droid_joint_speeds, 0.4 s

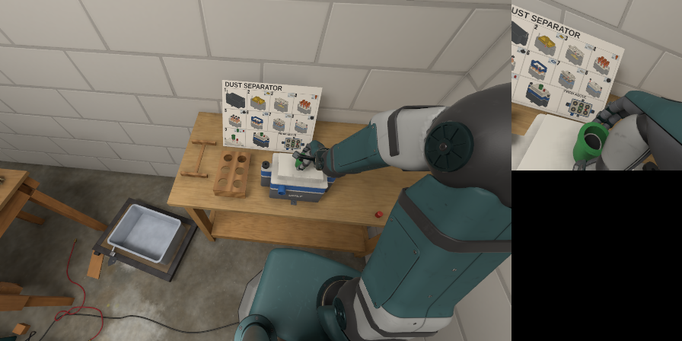R joints -21 15 139 -16 31, 469 192 195, 2 34 -94, 100 -5 0, 52, tips 15 13 124, 21 81 126, 4 80 125. Torso joints 709. Base. Head 21 58. Camera 4 197 826, 49 19 -85, 35 -94 0

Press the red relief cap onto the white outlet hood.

[0.13, -0.44, 0.01, 0.44, -0.04, 0.66, 0.002, 0.019, -0.003, 0.000, -0.017, -0.002, 0.000, -0.009, -0.001, 0.000, 0.000, 0.000, 0.002, 0.00, 0.00]
